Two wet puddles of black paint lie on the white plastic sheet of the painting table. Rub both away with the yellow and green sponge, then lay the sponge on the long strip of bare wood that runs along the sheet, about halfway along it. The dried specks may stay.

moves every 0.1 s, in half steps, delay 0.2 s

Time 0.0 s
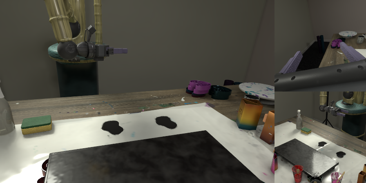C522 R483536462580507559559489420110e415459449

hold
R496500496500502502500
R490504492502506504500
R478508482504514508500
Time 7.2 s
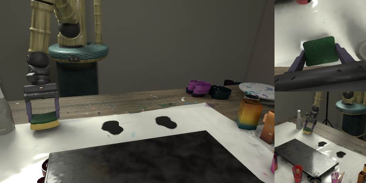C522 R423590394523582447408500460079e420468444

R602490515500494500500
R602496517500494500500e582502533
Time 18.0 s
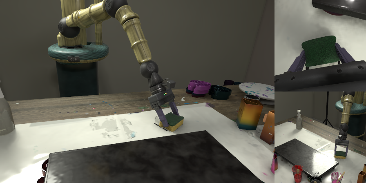C522 R542596409545580461434500425079e479490468

R450502527
R454502505
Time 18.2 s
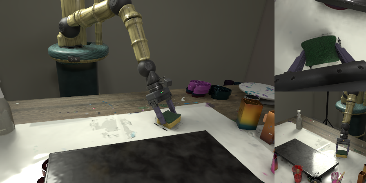C522 R539596415545580461435500424079e482488474

R472504484
R496504468
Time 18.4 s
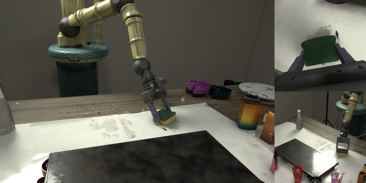C522 R534596417545580461435500424079e485486479

R521504458
R541504455
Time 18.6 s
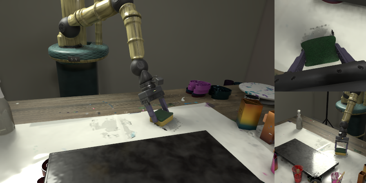C522 R533596415545580461435500424079e484485479

R551504465
R550502477
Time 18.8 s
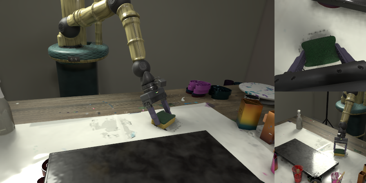C522 R536596410545581461435500424079e481487473

R540502495
R530504510
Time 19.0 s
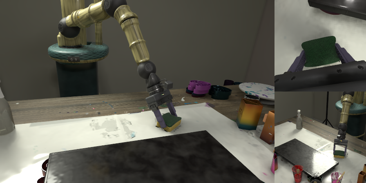C522 R541596406544581461434500425079e478490467

R520504528
R511504544
